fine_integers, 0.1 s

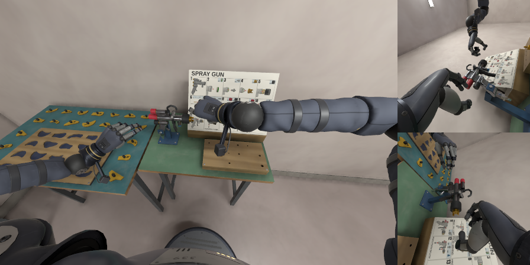R 519 38 1049, 62 6 -78, 25 93 27, 19, tips 17 23 106, 17 70 108, 7 44 74, -10 41 66, -21 39 59. L 469 314 990, 89 -38 -26, 4 63 -78, 30, tips 15 -25 125, 24 -70 125, 6 -69 126, -10 -40 66, -21 -40 59. Base. Camera 128 10 1393, 67 8 -74, 12 -99 0
51867,3786,104934,4318,24437,2267,1855,1660,2337,10639,1683,7018,10767,658,4367,7372,-986,4067,6567,-2144,3899,5893,46916,31413,99035,-5070,18725,-9254,2965,1520,-2465,12451,2414,-6953,12522,648,-6907,12566,-970,-4015,6588,-2107,-3950,5904,0,0,0

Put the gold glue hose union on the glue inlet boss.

51376,112,100966,1779,23659,2729,1873,1724,2296,10640,1668,6977,10738,659,4368,7318,-990,4066,6572,-2110,3908,5903,46926,31424,98950,-5080,18727,-9250,2936,1531,-2462,12448,2416,-6957,12520,646,-6913,12563,-976,-4008,6548,-2083,-3953,5908,-1,-2,-3
